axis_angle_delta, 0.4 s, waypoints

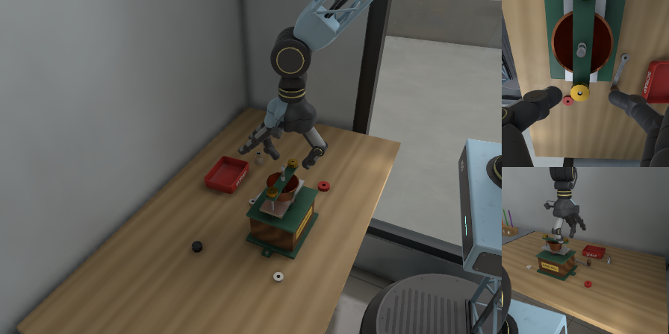R 572 64 194, 0 0 -100, 99 -12 0, 62, tips 0 -43 168, 30 122 159, 0 42 171, -30 124 157. Camera 366 763 767, 32 -70 -63, -93 -37 -6

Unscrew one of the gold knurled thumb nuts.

position: 4.0 -1.9 -0.1; rotation: 0.34 0.54 -0.77 0.1; thumb: 0.0 0.0 0.0; index: 0.0 0.4 -0.4; middle: 0.0 0.0 0.0; ring: 0.0 0.0 0.0
